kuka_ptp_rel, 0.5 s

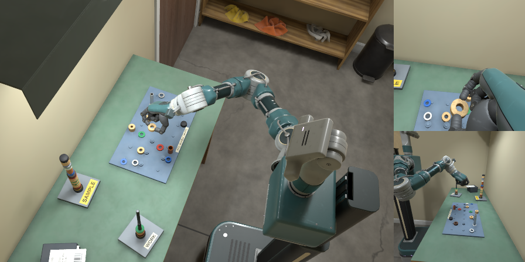R joints 51 60 -38 123 51 -83 80, 537 -193 214, 16 37 -92, 91 -41 0, 14, tips 17 26 107, 17 66 108, 7 45 63, -10 42 56, -22 42 51. Torso joints 645. Camera 335 460 1332, 3 -52 -85, -97 -22 10

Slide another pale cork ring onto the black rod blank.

PTP_REL {A1 13.93, A2 -13.53, A3 -3.11, A4 -1.82, A5 8.17, A6 -7.93, A7 -6.45}
GRIP(0.0)
